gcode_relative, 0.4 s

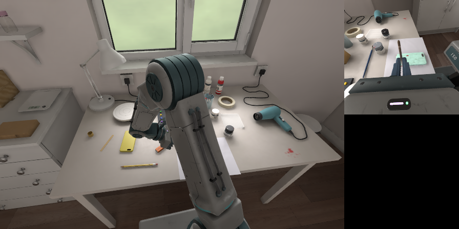R 425 -11 858, -7 -86 -50, -100 8 0, 5. Base. Head -11 42. Camera 5 134 1421, 72 -14 -67, -20 -98 0

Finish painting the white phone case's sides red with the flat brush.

G91 G1 X-16.5 Y-0.4 Z-0.4 A0.0 B0.2 C-0.7 S0.4
